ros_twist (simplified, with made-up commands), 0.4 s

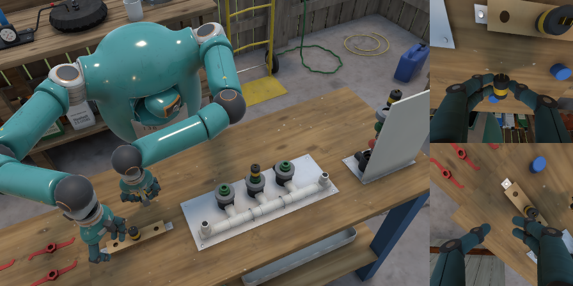R 550 -237 968, 0 0 -100, -78 62 0, 36, tips 0 -27 145, 12 26 146, -12 26 146. L 393 -135 912, -24 -2 -97, 7 -100 1, 22, tips 0 19 145, 12 -19 146, -12 -20 146. Base. Camera 1011 -71 1725, -65 19 -73, 37 93 -9

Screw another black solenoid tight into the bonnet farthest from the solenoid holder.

right_twist: {linear: {x: 0.000, y: 0.000, z: 0.000}, angular: {x: 0.00, y: 0.00, z: 0.00}}
right_gripper: {position: 0.036}
right_thumb: {thumb_x: 0.000, thumb_y: 0.000, thumb_z: 0.000}
right_index: {index_x: 0.000, index_y: 0.000, index_z: 0.000}
right_middle: {middle_x: 0.000, middle_y: 0.000, middle_z: 0.000}
left_twist: {linear: {x: 0.000, y: 0.000, z: 0.009}, angular: {x: 0.00, y: 0.00, z: 0.00}}
left_gripper: {position: 0.007}
left_thumb: {thumb_x: 0.000, thumb_y: 0.000, thumb_z: 0.000}
left_index: {index_x: 0.000, index_y: 0.000, index_z: 0.000}
left_middle: {middle_x: 0.000, middle_y: 0.000, middle_z: 0.000}
cmd_vel: {linear: {x: 0.000, y: 0.000}, angular: {z: 0.000}}
